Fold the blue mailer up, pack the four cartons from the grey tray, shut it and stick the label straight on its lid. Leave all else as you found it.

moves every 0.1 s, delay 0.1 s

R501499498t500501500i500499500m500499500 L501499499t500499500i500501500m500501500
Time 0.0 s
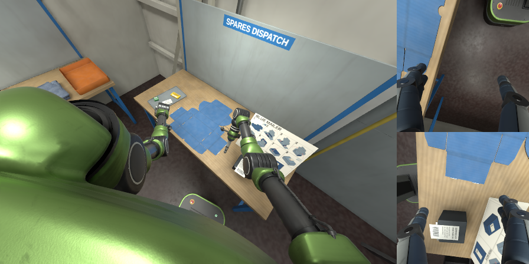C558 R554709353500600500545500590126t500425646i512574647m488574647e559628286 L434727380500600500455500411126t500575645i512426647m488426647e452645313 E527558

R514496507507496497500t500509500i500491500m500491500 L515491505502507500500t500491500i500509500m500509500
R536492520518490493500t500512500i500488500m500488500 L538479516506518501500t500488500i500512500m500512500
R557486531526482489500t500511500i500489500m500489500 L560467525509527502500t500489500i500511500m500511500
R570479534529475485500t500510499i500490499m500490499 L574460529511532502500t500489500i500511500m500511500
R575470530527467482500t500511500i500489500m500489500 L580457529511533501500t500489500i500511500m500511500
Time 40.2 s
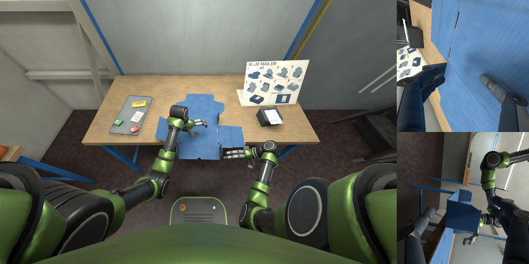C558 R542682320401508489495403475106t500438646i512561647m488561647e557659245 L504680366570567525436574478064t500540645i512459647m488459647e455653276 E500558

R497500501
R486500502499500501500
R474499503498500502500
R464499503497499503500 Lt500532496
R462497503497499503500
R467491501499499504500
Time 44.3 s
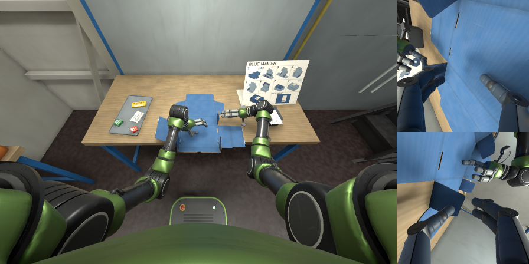C558 R541670388403526505475415455033t500475645i512524647m488524647e569645291 L504680366570567525436574478065t500541645i512459647m488459647e455653276 E500558

R461511541503501498500
R450509522
R453505503502501498500
R467501485502501498500
R482494474505501499500
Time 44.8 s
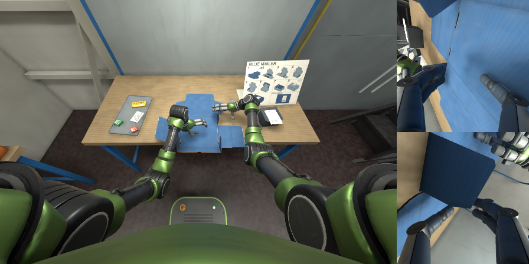C558 R526673400404527507473417451033t500475645i512525647m488525647e565637304 L504680366570567525436574478065t500541645i512459647m488459647e455653276 E500558

R493485469509501500500
R496480467513500502500 L497512499
R498479466515500502500
R497483463516500503500
R497488460518499502500
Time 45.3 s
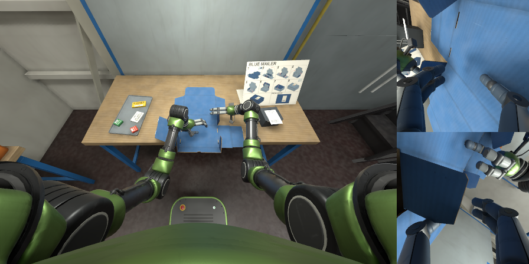C558 R524667389404526512473425440035t500473646i512525647m488525647e562647289 L504680366570567525436574478065t500541645i512459647m488459647e455653276 E500558

R497493457519499502500t500502500
R498499456521499501500
R498505457522500501500t500502500
R497511458522500501500
R497515463519501501500t500501500
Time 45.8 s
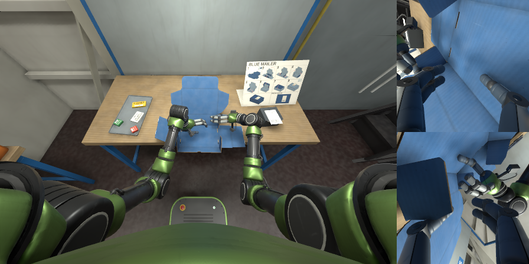C558 R523664374404520517474446420033t500475646i512525647m488525647e560656268 L504680366570567525436574478065t500541645i512459647m488459647e455653276 E500558

R497518469513501502500
R497517479508502503500
R498514488
Rt500497500
hold
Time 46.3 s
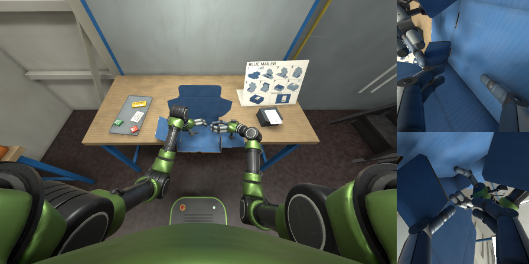C558 R523667364404516522473460412030t500478645i512525647m488525647e558659253 L504680367570567525437574479065t500541645i512459647m488459647e455653277 E500558

Rt500495500
Rt500494501
Rt500493501 L497509498
R499510500t500492501 L497491494502502500500
R499513499 L497472486504502500500
Rt500492501 L497461470505497497500t500530495
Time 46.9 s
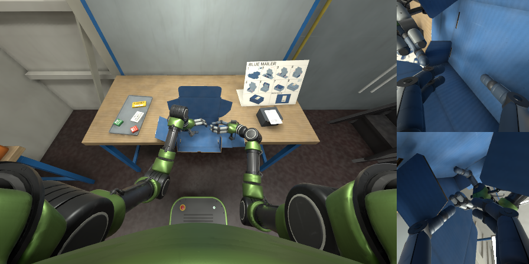C558 R523667364404516523473460412030t500478645i512525647m488525647e557659251 L504679366570567526437574479068t500544645i512459647m488459647e455653276 E500558

Rt500490501 L500459454505490492500t500516496
R499512500t500489502 L503462442505484488500t500485503
Rt500488502 L504467436504481487500t500473505
Rt500487502 L507473433504480486500t500473504
L510480432505480485500
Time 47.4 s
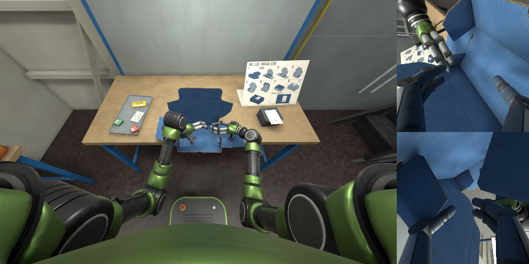C558 R523668363404516523472461412030t500478645i512525647m488525647e558659250 L505664350571559539446581477083t500559644i512459647m488459647e452657260 E500558

Rt500487501 L517492432507481484500t500492500
Rt500487501 L522504435509482484500t500497500
Rt500486501 L525522445509485485500
L525536459509489488500
Rt500487501 L524543485506493491500
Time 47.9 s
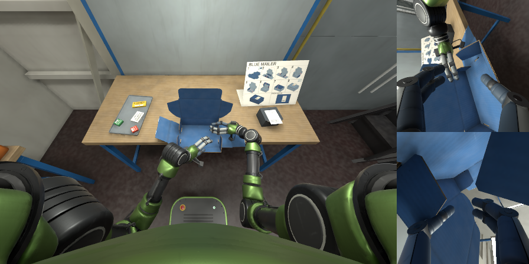C558 R523668363404516523472462412032t500476645i512525647m488525647e558659250 L512661324567540563470592474066t500542646i512459647m488459647e436657229 E500558

L522540509504497495500
R501511504 L516523522504501496500
L510504525504503496500
L504490522505504495500
Rt500490501 L501483521504503495500
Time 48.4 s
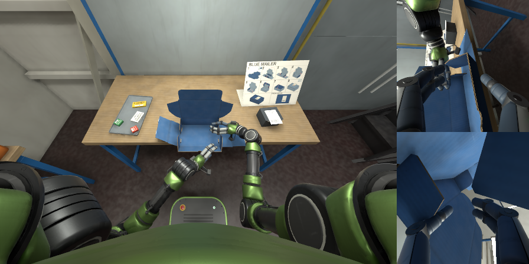C558 R523668363404516523472462412035t500473646i512525647m488525647e558659250 L519673324567529569480596480066t500542646i512459647m488459647e431656225 E500558

Rt500491501 L499484522504503496500
L499485523503502496500
L500490518
Rt500492501 L500495512
L500498506501500500500t500498500
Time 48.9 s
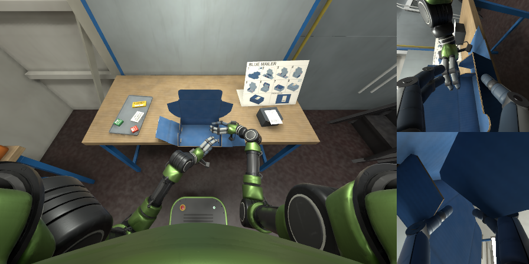C558 R523668363404516523472462412035t500472646i512525647m488525647e558659250 L519666332571521567485598486067t500544646i512459647m488459647e436657228 E500558

Rt500493501
Lt500497500
Rt500494500
R500512501499499501500
R500513500505498500500 Lt500496500
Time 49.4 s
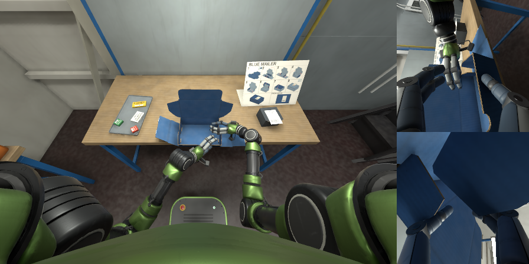C558 R523668363404516523472462412035t500473646i512525647m488525647e558659250 L519666333571521567485598486068t500544646i512459647m488459647e436657228 E500558

R499515500510498498500 L501500504500501499500
R499515500514498497500t500493501 L501500508501502499500
R499516500516498496500 L501499511502502498500t500496500
R499515500517498496500t500495501 L500499513502502498500
R499514500513498497500 L500499512502502498500t500496500
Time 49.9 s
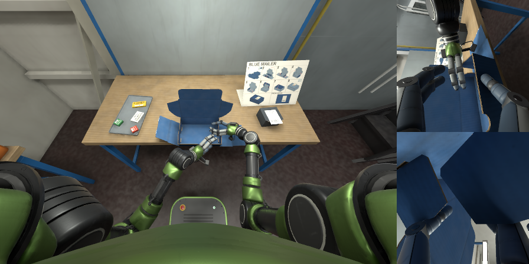C558 R523670362405518524472478406036t500471646i512525647m488525647e557659248 L519665334572520566485598487066t500543646i512459647m488459647e437657229 E500558

R499512500508499499500t500502499i500498499m500498499 L500499508
R500510500t500507498i500496499m500496499
Rt500509498i500494499m500494499
Rt500507498
Rt500504500i500499500m500498500 Lt500498499
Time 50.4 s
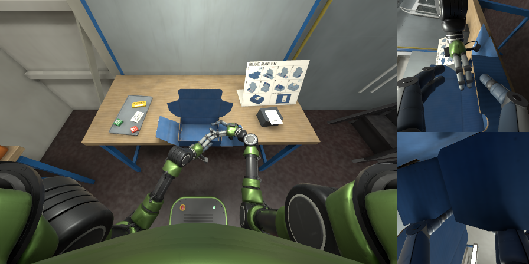C558 R522671362405519525473491404028t500477644i512521646m488522646e557659246 L519665336574517565487598489065t500541646i512459647m488459647e439658229 E500558

Rt500501500i500502500m500501500
Rt500498501i500503501m500503501 L497500499501502500500t500495500i500504500m500504500
Ri500504501 L480502492502510503500t500488500i500512500m500512500
Rt500497501m500503501 L459503485504520505500t500488501i500512500m500512500
L437504484507527506500t500490500i500512500m500512500
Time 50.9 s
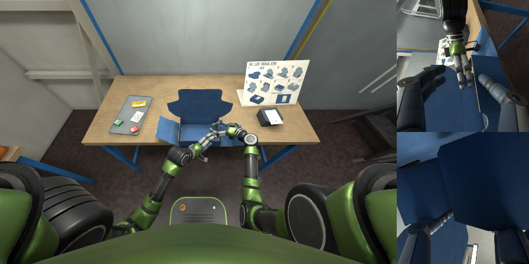C558 R523671362405519525473491404026t500478644i512521646m488521646e557659246 L518665336575517564486598490056t500536645i512463647m488463647e438658229 E500558

Ri500502500 L424505486510530505500i500505500m500505500
Rm500501500 L414505490511528503500i500505500m500505500
Rt500499500 L407507493509523502500t500496499i500503499m500503499
Rm500501500 L402508494505516501500t500499500i500501500m500501500
L399509496501509500500t500498500i500502500m500502500
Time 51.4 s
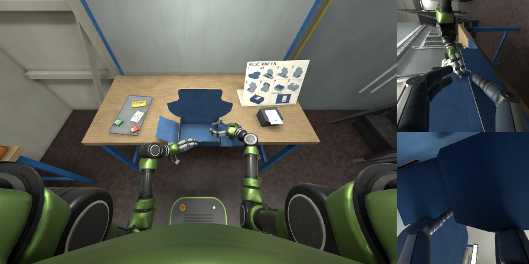C558 R523671362405519525473491404030t500476645i512523646m488523647e557659247 L490667330592518535479597507035t500526645i512474647m488474647e447657225 E500558

L400510498499504501500t500501500i500501500m500501500
L402512502498501502500t500501500
L406514510497499504500
L411516518496497505500
L429514535494498504500
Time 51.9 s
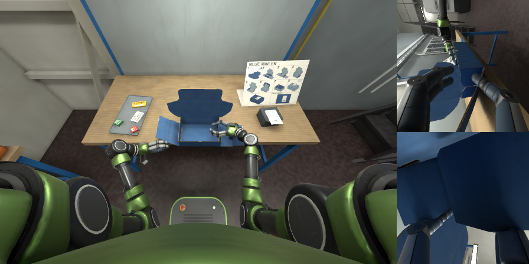C558 R523671362405519525473491404030t500476645i512523646m488524647e557659246 L451672330594519529478597509033t500525645i512475646m488475646e448659241 E500558

L452510552491500503500
L479506566489501501500
L500503571489500499500
L520498560492498498500
L535493542
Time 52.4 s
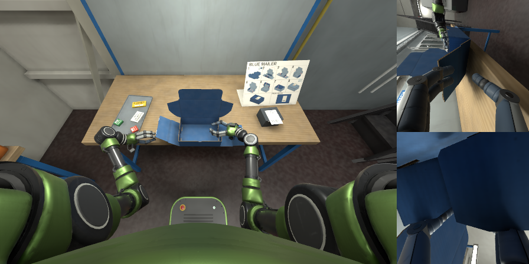C558 R523671362405519525473491404031t500476645i512523646m488524647e558659246 L433676349593524526476597498033t500526645i512476646m488476646e433656263 E500558

L546486524498502499500
L552480512499510500500
L555479506500515501500
L557483503500516501500
L556490500501510509500
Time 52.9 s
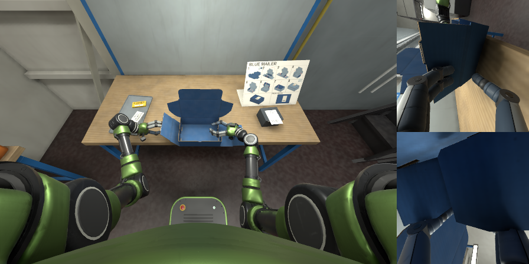C558 R523671362405519525473491404031t500476645i512523646m488524647e557659246 L449671360595524519477597496033t500526645i512476646m488476646e434653272 E500558

L554496498503503521500
L545500495506495533500
L535501494509490541500i500499501
L526503493511487545500
L520504494513488547500
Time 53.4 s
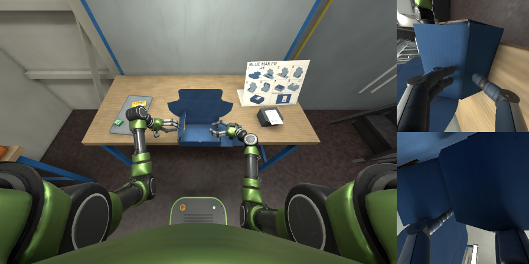C558 R523671362405519525473491404031t500476645i512524646m488524647e558659246 L468669360585549516450587500033t500526645i512477646m488476646e442655270 E500558

L516508493512490549500i500498502
L514510494512492550500i500498502
L511514494510494550500
L509518495509496550500
L506524495505498541500i500504499
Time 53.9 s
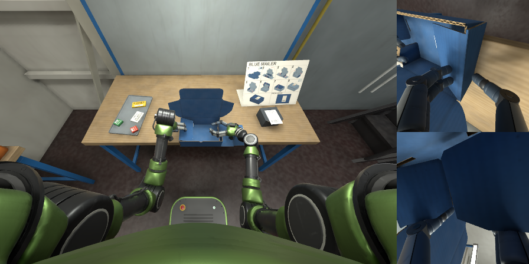C558 R522671362405519525473492404032t500475645i512524646m488524647e557659246 L473673358536586536408538501035t500526645i512471648m488476646e451657263 E500558

L503530496502500529500i500506499
L500527497500500516500i500506499
L498519498i500506499
Li500506499
Li500506499
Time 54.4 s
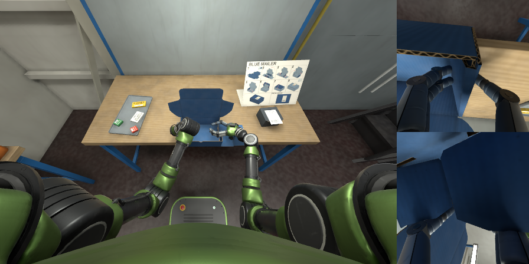C558 R522671362405519525473492404031t500476645i512524646m488524647e557659246 L474682357501592540400501500034t500526645i512474647m488476646e455657261 E500558

hold
Li500506499
Lt500496500i500503499m500504500
L497502499500500499500i500501499
L497501499500500498500t500496500m500501500
L496501500500500496500t500496500i500501500m500499500
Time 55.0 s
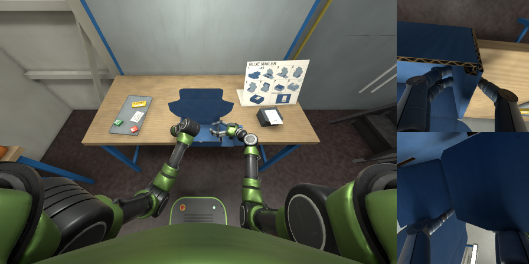C558 R522671362405519525473492404031t500476645i512524646m488524647e557659246 L474682357501592540400501500031t500522645i512473646m488476647e455657261 E500558

L496501500499500495500t500496500i500500501
L495501500499500494500t500496500i500501500
L495500500499500493500t500496501i500501500
L495500500499500492500t500496500
L495500500499500492500t500496500m500501499
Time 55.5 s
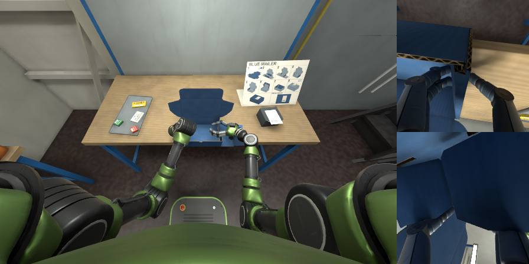C558 R522671362405519525473492404031t500476645i512524646m488524647e557659246 L473683357508592539400509500028t500517646i512471647m488473647e454657260 E500558

L495500500499500492500t500495500
L496499500500500492500t500495500i500502499m500502499
L495499500500500492500t500495500m500501500
L495499500500500491500t500495500i500502499m500501500
L495500500499500491500t500495500
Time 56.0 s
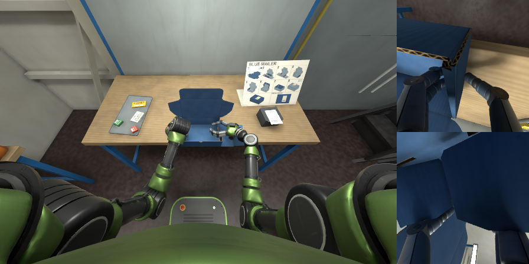C558 R522671362405519525473492404031t500476645i512524646m488524647e557659246 L472682357518590539402519500024t500511646i512469647m488471647e452657259 E500558

L496499500499500492500t500498499m500503499
Lt500490494i500512497m500513496
Lt500481488i500521494m500522493
Lt500477486i500525493m500526492
hold
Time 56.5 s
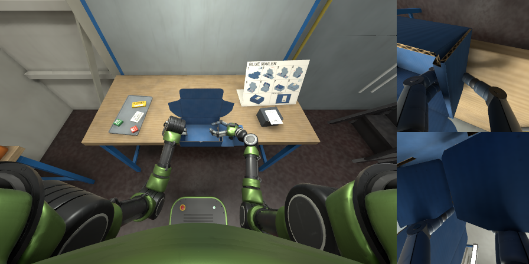C558 R523671362405519525473492404031t500476645i512524646m488524647e557659246 L471682357525589538404527500018t500506644i512471646m488471646e451658258 E500558

Lt500479488
hold
hold
L497499499500500494500
L496499499500500489500
L496499499500500489500
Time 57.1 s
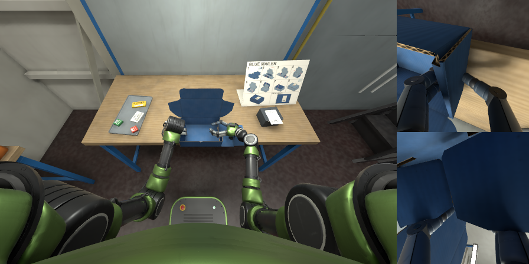C558 R522671362405519525473492404031t500476645i512524646m488524647e557659246 L471682357527588538404529501017t500506644i512471646m488472646e451658258 E500558

hold
L497498500500500496500
L498498500
hold
Lt500482489i500521493m500524492
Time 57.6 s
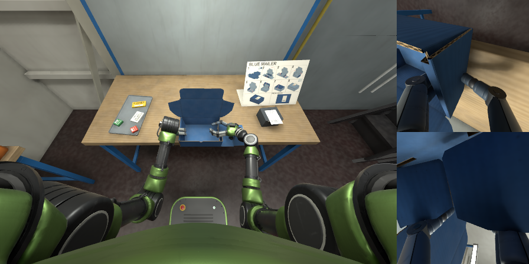C558 R522671362405519525473492404031t500476645i512524646m488524647e557659246 L471682357534586538407537501015t500504643i512473647m488472647e450658257 E500558

hold
hold
L498499500500500495500
L497499500500500491500
L497499500500500490500
hold
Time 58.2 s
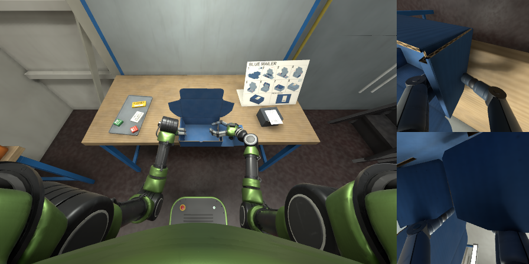C558 R522671362405519525473492404031t500476645i512524646m488524647e557659246 L471683357538585538408540501014t500504643i512473647m488472647e449658257 E500558

Lt500484491
hold
L498498500500499499500
hold
hold
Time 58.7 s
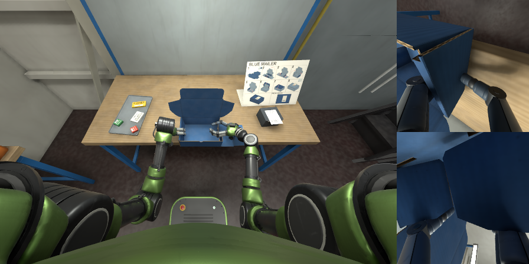C558 R522671362405519525473492404031t500476645i512524646m488524647e557659246 L471683357542583537411545501013t500504642i512474646m488472647e449658256 E500558

hold
L502497499500499501500t500488494i500515495m500519494
L506496498500499502500t500496498i500505498m500506498
L509495497500500503500t500501500i500499500m500499500
L512496497500500505500t500501500i500497500m500497500
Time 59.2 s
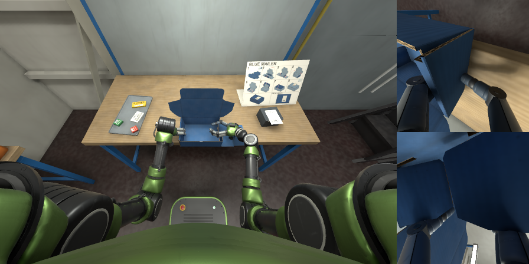C558 R523671362405519525473492404031t500476645i512524646m488524647e557659246 L471682357541583538410544500014t500505643i512475646m488473647e449658256 E500558

L512499498500500510500t500501499i500496500m500496500
L510503499500500515500i500498500
L508506500500500520500t500494497
L507508500500500522500t500491497m500501500
L507510500500500523500t500502501i500501500m500505500
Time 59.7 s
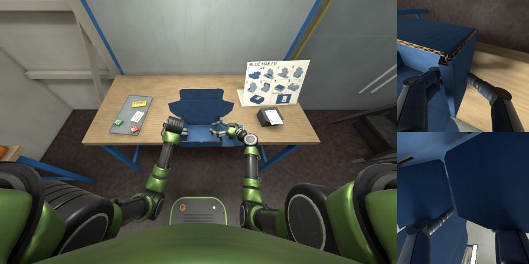C558 R523671362405519525473492404031t500476645i512524646m488524647e557659246 L474682356528588538405530500027t500513644i512470647m488469647e451658258 E500558

L507511500500501522500i500501500
L506510500500501516500t500503501m500505500
Lt500498500m500501500
L501503499500500504500t500493497i500503499m500501499
Lt500491497i500504499m500501499
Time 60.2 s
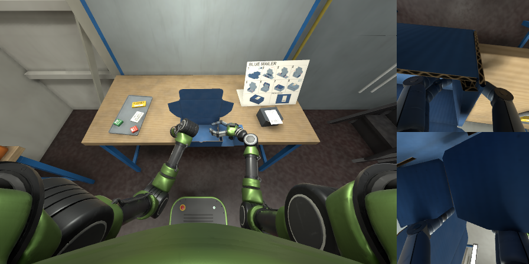C558 R522671362405519525473492404031t500476645i512524646m488524647e557659246 L475685356504592538400505500029t500518646i512470647m488473647e454657260 E500558

Lt500493497
Lt500492498m500502500
hold
Lt500493498
Lt500487494i500508498m500507498
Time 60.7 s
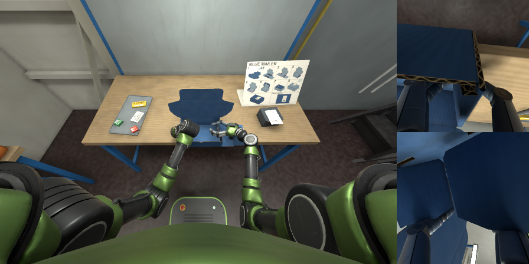C558 R523671362405519525473492404031t500476645i512524646m488524647e557659246 L474685356503592538400503500026t500515645i512471646m488474646e455657260 E500558

Lt500478489i500515496m500514496
L501500499t500474485i500518495m500517494
L501500500m500515495
L501499500500501499500t500476487i500515496m500514496
L500499500500501496500
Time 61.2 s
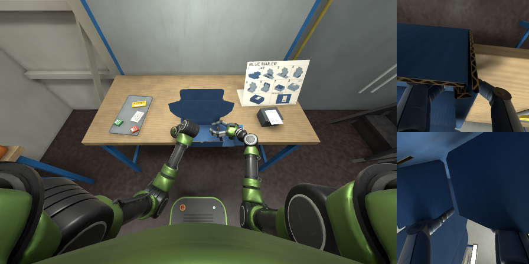C558 R523671362405519525473492404031t500476645i512524646m488524647e557659246 L474686356503592538400503500016t500511643i512477645m488479645e455657260 E500558

L500499500500500494500
L500499500500500492500
L500499500500500492500
L500499500500500492500
L500499500500500491500
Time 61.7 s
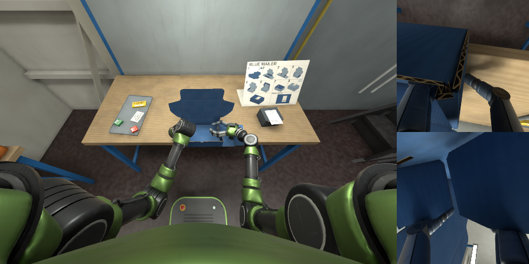C558 R523671362405519525473492404031t500476645i512524646m488524647e557659246 L474686356510592538401511500011t500508642i512480645m488481645e453657259 E500558

L500498500500500491500t500481490m500513496
L500498500500500491500
L500499500500501491500
L500499500500501493500t500483491i500509497m500513495
L501499500500500495500t500481491i500511497m500515495
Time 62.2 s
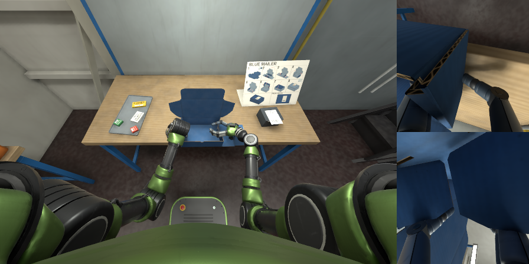C558 R523671362405519525473492404032t500475645i512524646m488524647e557659246 L473685356520590538402522500006t500505641i512483644m488482645e452658257 E500558

Li500510497m500515495
hold
Lt500482490m500516494
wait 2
R502496499497500503500t500507499i500492499m500492499
R505484500492500503500t500516495i500485496m500485496
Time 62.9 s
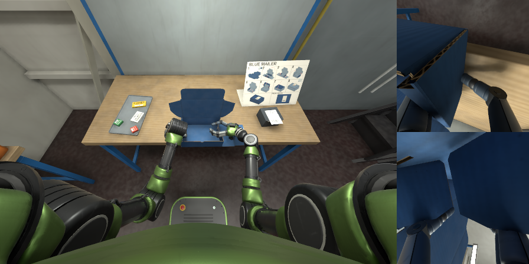C558 R523671362405519525473492404031t500476645i512524646m488524647e557659246 L472685356523590538403525500004t500504642i512484645m488483645e451658257 E500558

R510475502478503504500t500524490i500479493m500479493
R515469506463506504500t500522490i500481493m500482493
R516469508450509504500t500513495i500488496m500488496 Lt500484491i500512496m500517493
R511471511444511503500t500486508i500510505m500510505
R489475511448511501500t500486508i500512506
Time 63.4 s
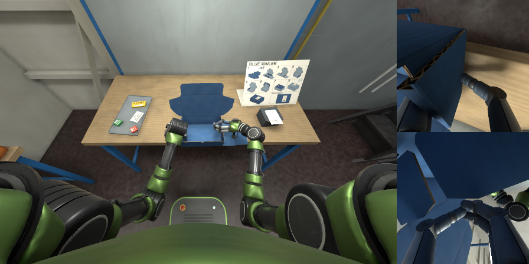C558 R526663362405523522471461413000t500498637i512504641m488504641e558659251 L473685356523590538403525500004t500503642i512483645m488482645e451658257 E500558

R462481511456510499500t500487507
R438488508467507497500i500505502m500505502
R423493506476505496500
R418496505482504495500
R417498505486503495500
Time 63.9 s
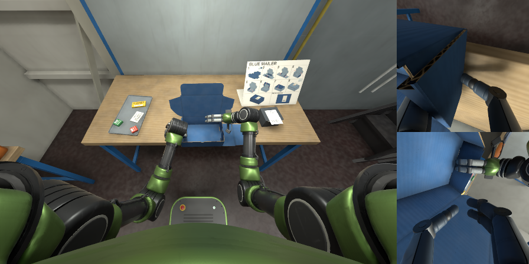C558 R512657366408535517461421452015t500484646i512516646m488515646e556655268 L473685355523590538403525500004t500503642i512483645m488482645e451658256 E500558

R421499505490502496500
R425502505493501498500
R430504504496501499500
R434506504
R451508502
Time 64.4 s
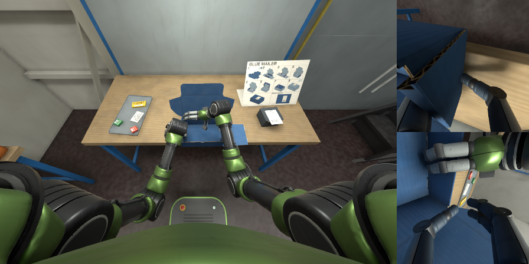C558 R481657368410542514456417465015t500483646i512516646m488515647e546652277 L473685355523590538403525500004t500503642i512483645m488482645e451658256 E500558

R471510500
R489515499
R498520499
R501522499 Lt500485492i500512495m500518492
hold
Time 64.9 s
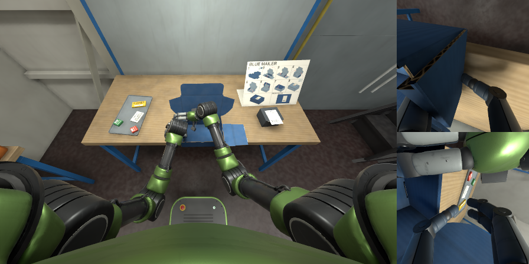C558 R469662369410542514456417466015t500483646i512516646m488515647e542650279 L473685355524590538403525500004t500503642i512483645m488482645e451658256 E500558

R500499499 L500499499500500500500t500483491i500514494m500520491
Rt500493502
Rt500492502
Rt500493501 L500499499
hold
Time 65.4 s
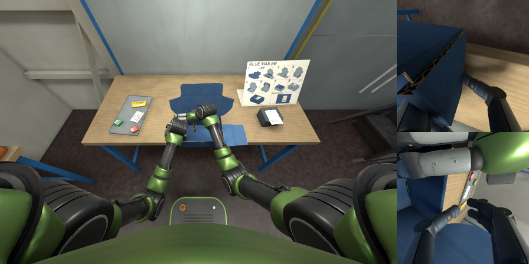C558 R469663369410542514456417466014t500485645i512516646m488515647e542651279 L473686355523590537403525500003t500503642i512484645m488482645e451658256 E500558

Rt500495501
R501504499
R502511498
R503517497500499500500 L501499499501500501500
R503522497t500494502 L502498499501499504500
R503522497 L502497499501498506500
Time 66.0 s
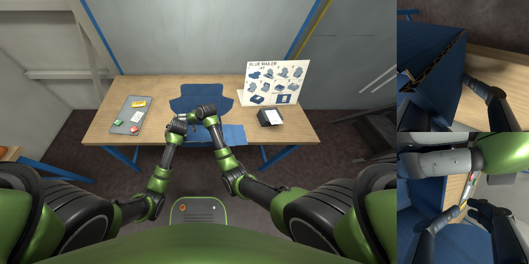C558 R469664370410542515456417465011t500488644i512516646m488515647e542651279 L473686356523590537403525500004t500504642i512484645m488483645e451658257 E500558

Rt500486505 L503496499500498508500
Rt500480506 L502496500500498506500
R500515496t500476507
Rt500472508 L501496500
Rt500469508
